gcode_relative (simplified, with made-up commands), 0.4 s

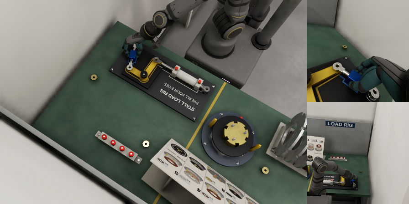R 331 -274 45, 31 12 -94, 36 -93 0, 20, tips 13 21 104, 18 54 105, 4 54 105. Base. Camera 790 63 1066, -30 -14 -94, -53 85 4

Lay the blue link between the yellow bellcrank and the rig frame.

G91 G1 X0.0 Y0.0 Z-0.7 A0.0 B0.0 C0.0 S25.3
M100 (thumb) -1.2 -22.9 6.9
M100 (index) 0.8 16.4 4.6
M100 (middle) -0.3 9.6 3.2
